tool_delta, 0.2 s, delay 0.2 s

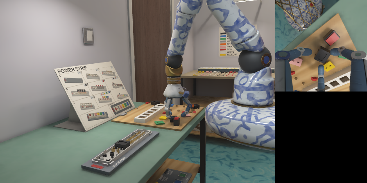R 151 316 1044, 0 100 0, -100 0 9, 55, tips 0 -35 137, 30 18 137, -31 18 137. Base. Camera 348, -1 19 98, 100 4 0

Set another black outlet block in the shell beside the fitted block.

R500500510500500500501t500500500i500500500m500500500 B500500500
